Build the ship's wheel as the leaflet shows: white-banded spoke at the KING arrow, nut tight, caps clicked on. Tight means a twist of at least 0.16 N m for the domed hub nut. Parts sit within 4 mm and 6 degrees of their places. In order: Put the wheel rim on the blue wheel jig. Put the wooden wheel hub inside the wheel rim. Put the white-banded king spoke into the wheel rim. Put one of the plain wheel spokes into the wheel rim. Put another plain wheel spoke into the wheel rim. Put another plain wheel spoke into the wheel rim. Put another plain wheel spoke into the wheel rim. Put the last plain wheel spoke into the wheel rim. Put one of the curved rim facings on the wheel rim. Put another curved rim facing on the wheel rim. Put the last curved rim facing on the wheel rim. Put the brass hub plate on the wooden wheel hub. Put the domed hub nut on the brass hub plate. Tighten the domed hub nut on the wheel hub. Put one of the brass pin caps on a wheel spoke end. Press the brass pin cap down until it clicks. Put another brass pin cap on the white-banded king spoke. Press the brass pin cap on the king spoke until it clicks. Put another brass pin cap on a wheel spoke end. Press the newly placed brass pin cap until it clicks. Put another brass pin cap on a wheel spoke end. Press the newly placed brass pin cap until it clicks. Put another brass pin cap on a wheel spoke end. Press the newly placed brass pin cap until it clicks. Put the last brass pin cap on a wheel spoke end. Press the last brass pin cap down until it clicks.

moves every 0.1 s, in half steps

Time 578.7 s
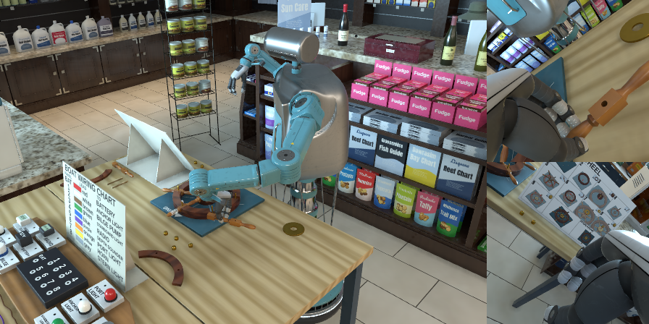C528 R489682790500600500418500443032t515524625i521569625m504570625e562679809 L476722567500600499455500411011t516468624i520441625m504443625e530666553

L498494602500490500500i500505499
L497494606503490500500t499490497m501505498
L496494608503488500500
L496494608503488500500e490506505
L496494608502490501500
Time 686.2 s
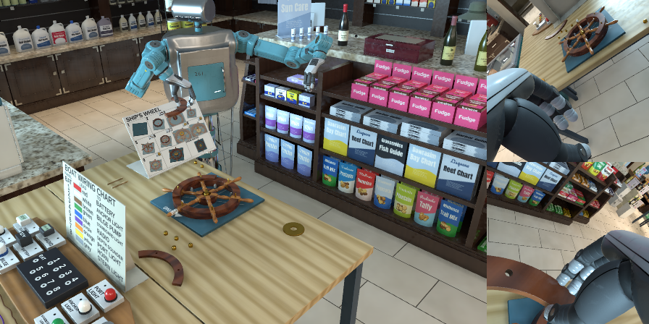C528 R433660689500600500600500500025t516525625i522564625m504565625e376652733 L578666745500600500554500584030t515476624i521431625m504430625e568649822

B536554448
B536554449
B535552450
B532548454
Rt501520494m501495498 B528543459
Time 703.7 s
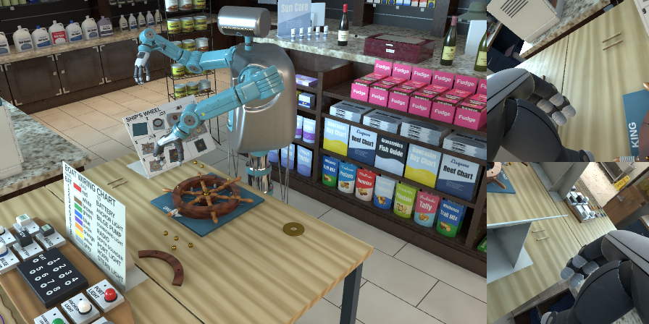C528 R372660781500600499463499407046t515517625i521577625m504577625e435649819 L431687602500600500597500477046t515484624i521423626m504423626e518606589

R490500597503520501500 L568540457500462500500
R490500585503518501500 L547542446502462499500e499472514
R494500569500514500500 L525542434502462499500
R497500546500510500500 L504542421500462500500
R498498527502506499500 L490542413500462500500
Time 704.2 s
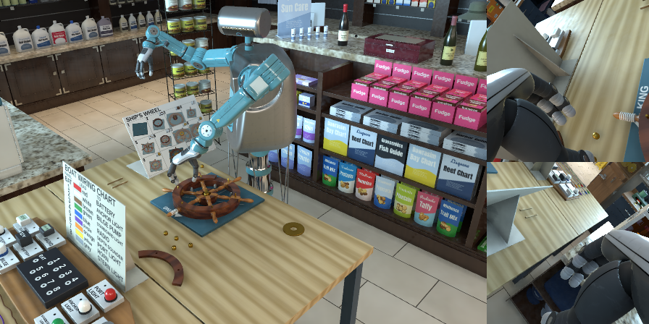C528 R370660802500600499450499414046t515517625i521577625m504577625e440647826 L442697587500600500599500512046t515484624i521423626m504423626e520603591

L481542406500462500500
L477542402497462499500
L475542400497460499500
L476540402498460501500
L475540403500460500500
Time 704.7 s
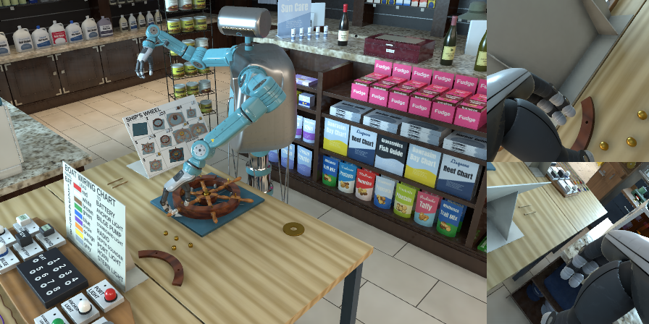C528 R370660803501600500449500414046t515517625i521577625m504577625e440647826 L437709562500600500589500546046t515484624i521423626m504423626e516619585

L475544403500462500500
L476552405498462501500
L480562419498468501500
L486574445497478499500
L491570470497488499500
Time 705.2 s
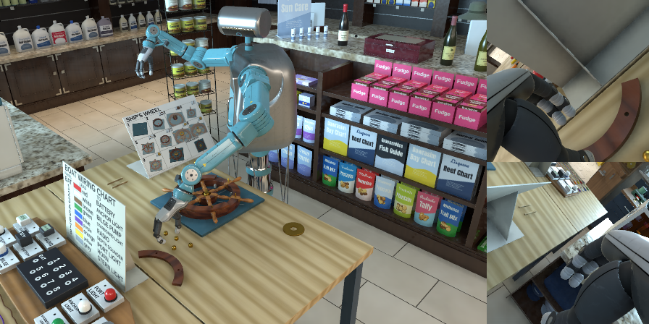C528 R370660803501600500449500414046t515517625i521577625m504577625e440647826 L431724540500600501572499569046t515484624i521423626m504423626e506640584

L496554489
L498532497
L499514498
L500504500
hold
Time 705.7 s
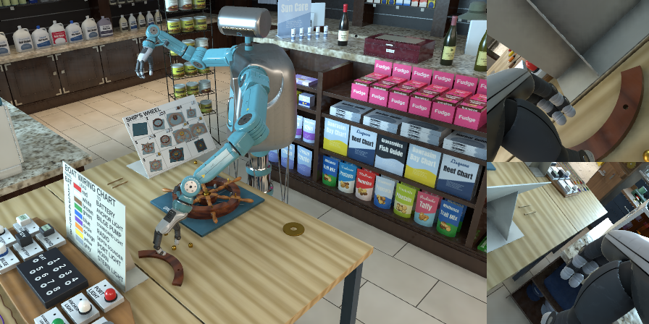C528 R370660803501600500449500414046t515517625i521577625m504577625e440647826 L431732539500600500570500571046t515484624i521423626m504423626e503647585

hold
L500520500
L501540502
L501548502
L500546500
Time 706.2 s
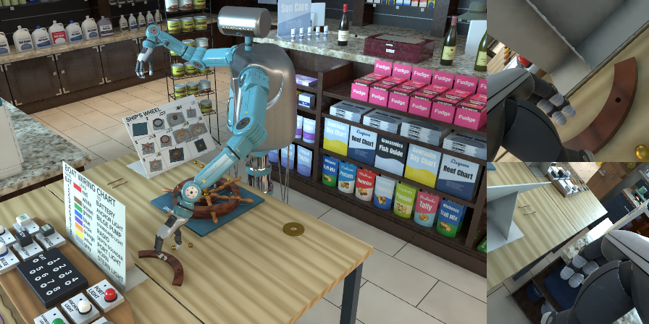C528 R370660803501600500449500414046t515517625i521577625m504577625e440647826 L431738539500600500570500571046t515484624i521423626m504423626e501651586

L500540500
L500532500
L499518498
hold
hold
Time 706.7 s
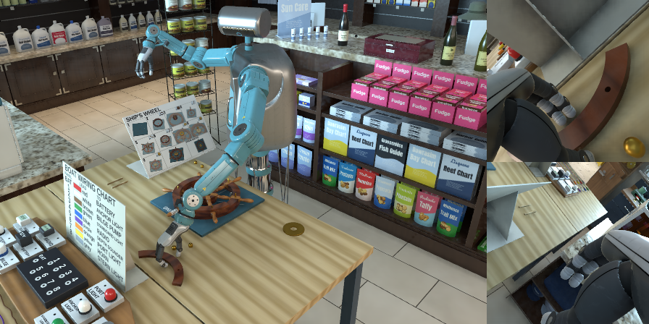C528 R370660803500600500449500414046t515517625i521577625m504577625e440647826 L431745539500600500571500571045t515484624i521424625m504423625e499656588

hold
Lt500494500i500505500m500505500
hold
Li500505500m500505500
Lt500496500i500505500m500505500
Li500505500m500505500
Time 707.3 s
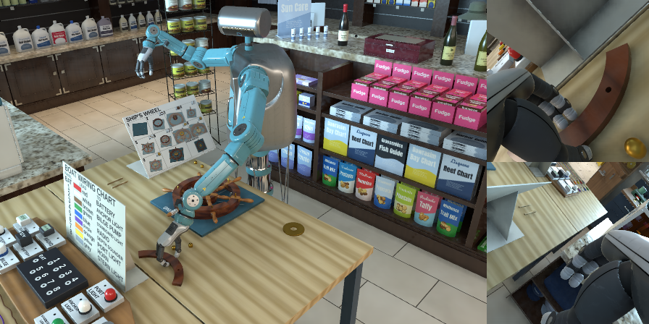C528 R370660803501600500449500414046t515517625i521577625m504577625e440647826 L431745539500600500570500571033t515477624i521429626m504430625e499656588

Lt500497500i500506500m500505500
Lt500496500i500506500m500505500
Lt500501500i500506500m500500499
Li500507500m500499500
Lt500496499i500504499m500503499
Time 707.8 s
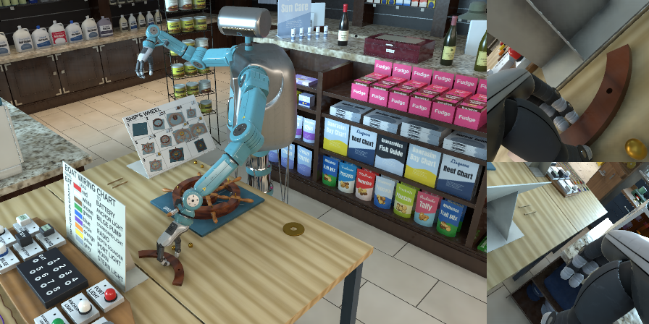C528 R370660803501600500449500414046t515517625i521577625m504577625e440647826 L431745539500600500570500571030t515478624i521434626m504432625e499656588

Lt501487498i500507498m500505499
Lt501480495i500510496m500507498
Lt501480495i499512496
Lm501507498
hold
L501494502
L501478502
L500454500
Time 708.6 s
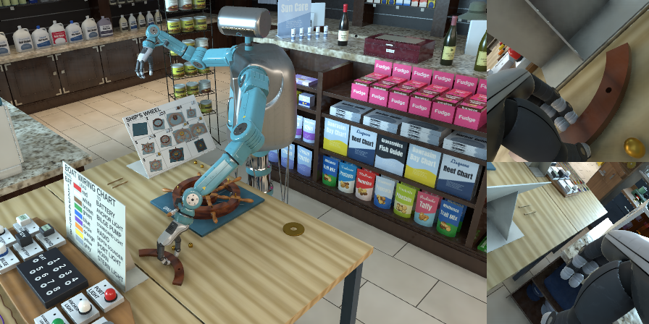C528 R370660803501600500449500414046t515517625i521577625m504577625e440647826 L431743539500600500570500571026t515475624i521435625m505434625e500655587

L500430500
L502422499
L503428501
L501444502501500502500
L498460501
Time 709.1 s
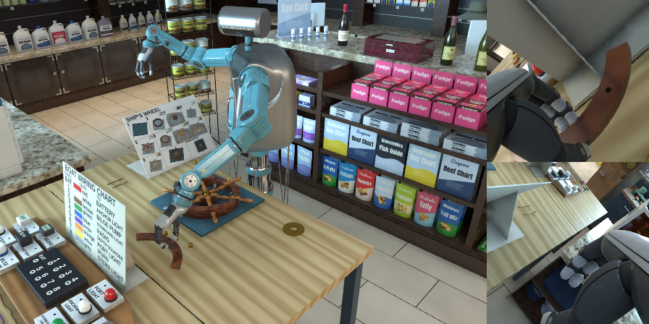C528 R370660803500600500449500414046t515517625i521577625m504577625e440647826 L431726539500600500570500571026t515475624i521435625m505434625e505642584

L500478500
L500490500
hold
hold
hold
B499499503
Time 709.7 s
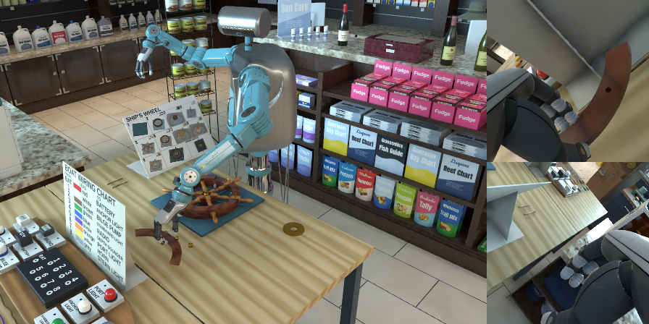C528 R370660803501600500449500414046t515517625i521577625m504577625e440647826 L431723539500600500570500571026t515475624i521435625m505434625e506640584

B497496511
B495492523
B492487535
B489483546
B488479556
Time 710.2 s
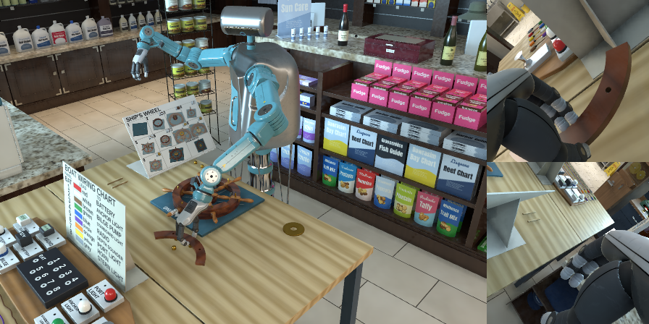C528 R365660794501600500458501409046t515517625i521577625m504577625e432647824 L453723537500600500563500578026t515475624i521435625m505434625e523640590

B486477563
B485475569
L500500500 B484473573
B484472575
B484472575
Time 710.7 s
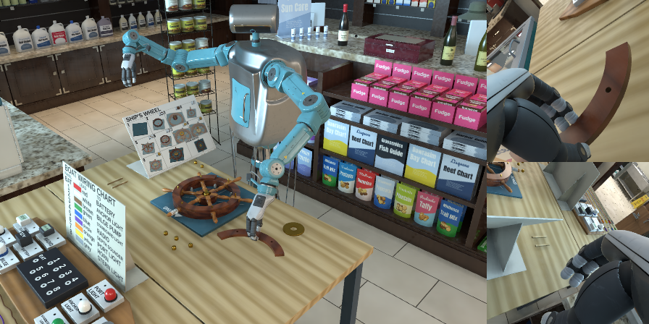C528 R357660767501600500484501401046t515517625i521577625m504577625e414647814 L510723543499600500540500592026t515475624i521435625m505434625e563640613

Lt502481495m499508497 B484473573
B485474569
B487477563
B488480555
B490483546
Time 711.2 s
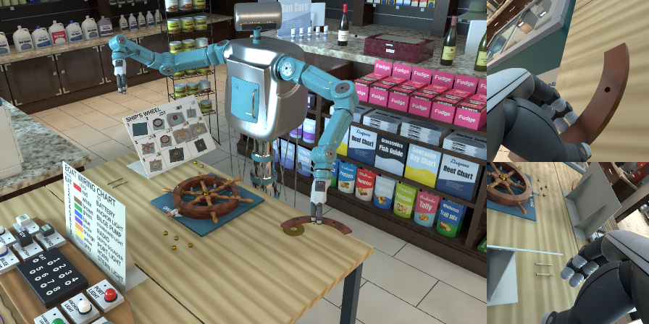C528 R356660741500600501509501400046t515517625i521577625m504577625e399647801 L560723563499600500515501599026t515475624i520435625m503434625e595640644

B492487536
B494492524
B497496512
hold
hold
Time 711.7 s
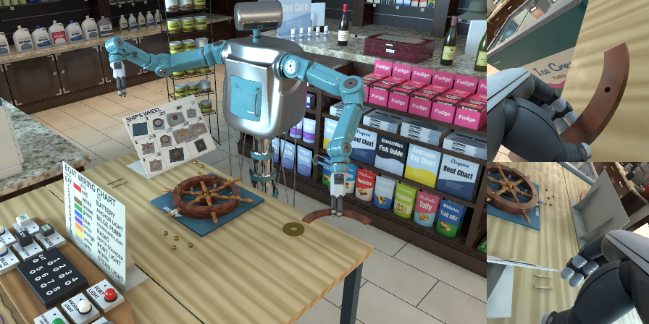C528 R357660733500600501517500401046t515517625i521577625m504577625e395647796 L575723572500600500507500600026t516475624i520435625m503434625e603640655

hold
hold
L498498502
L486486502500506500500
L469474505500512500500
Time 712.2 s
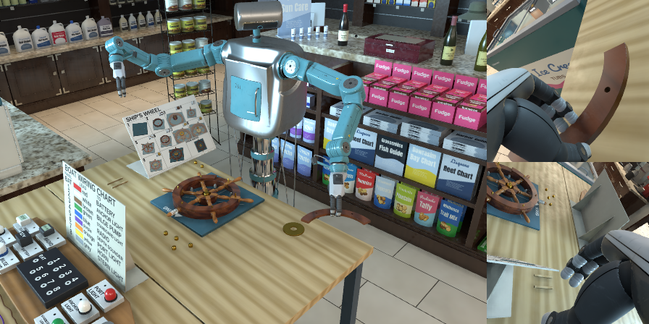C528 R357660733500600500517500401046t515517625i521577625m504577625e395647796 L574722572500600500509500600026t516475624i520435625m503434625e603640655

L439476510500524500500
L414488516500534500500
L400496517500538500500
L398498517500538500500
L398500517500540500500
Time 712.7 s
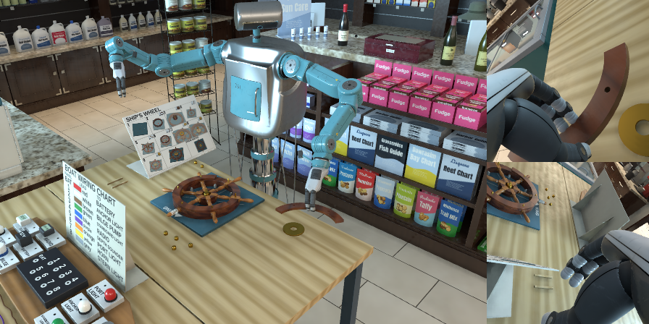C528 R357660733500600501517500401046t515517625i521577625m504577625e395647796 L552719576500600500537500593026t516475624i520435625m503434625e600643653

L399500521500540500500
L399500531500540502500
L401500544500538500500
L407500559500536500500
L414500573500534500500t500481495i500512497
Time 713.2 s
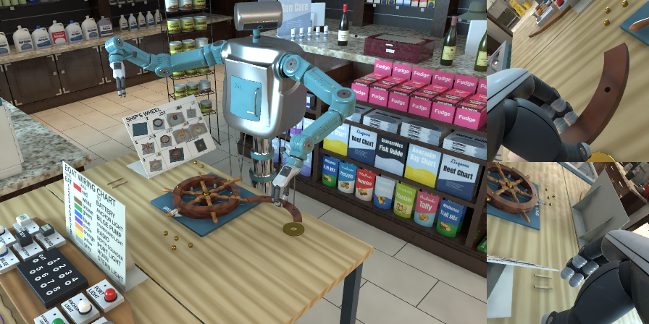C528 R357660733500600501517500401046t515517625i521577625m504577625e395647796 L528719584500600500564500576026t516475624i520435625m503434625e594650651

L423500584502532500500
L430500589502530500500
L431500592502528502500
L431500594500528502500
L431500592500528500500e481516495
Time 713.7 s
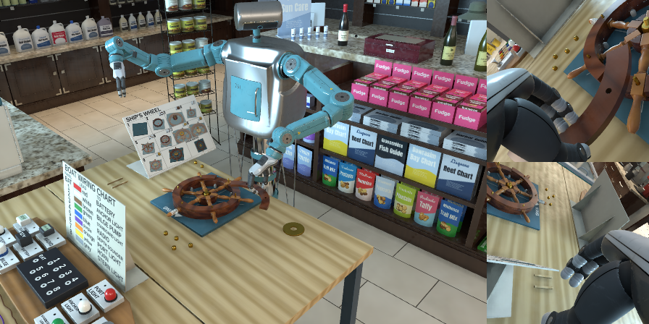C528 R357660733500600501517500401046t515517625i521577625m504577625e395647796 L507719609500600499585501553026t515475624i521435626m503434625e592653651

L429500591502528500500e473518491
L429500591502528500500e469526493
L432504590500528500500
L439514581500526500500
L450526566502522500500
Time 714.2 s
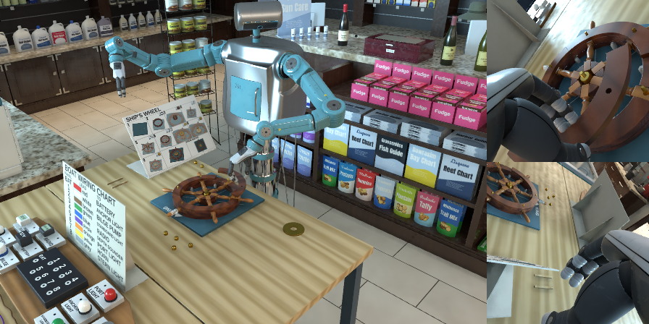C528 R357660733500600501517500401046t515517625i521577625m504577625e395647796 L489720633500600499595500530026t515475624i521435626m503434625e583661649

L471534540502512500500
L489532514
L500520502
hold
hold
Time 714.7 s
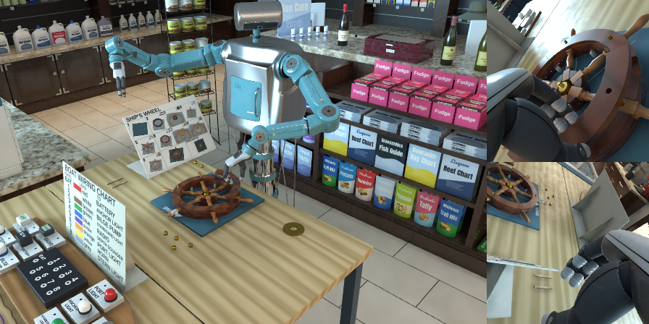C528 R357660733500600500517500401046t515517625i521577625m504577625e395647796 L485726638500600500597500525026t515475624i521435626m503434625e580665650

L500500500
hold
L500502500
L498506500498502500500
L498508502
L498510502
L500510502
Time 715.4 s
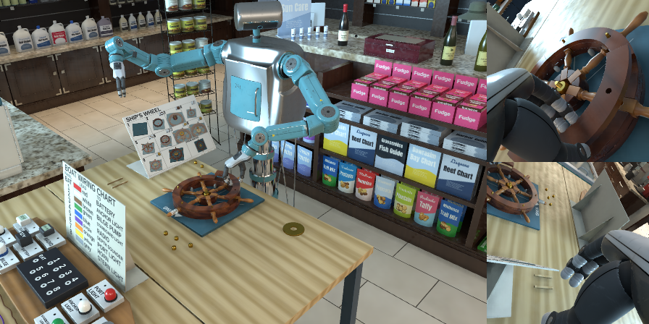C528 R357660733500600500517500401046t515517625i521577625m504577625e395647796 L485727638500600499597500525026t515475624i521435626m503434625e579666650

L500510500
L500510500
L500510500
L500510500
L500510500
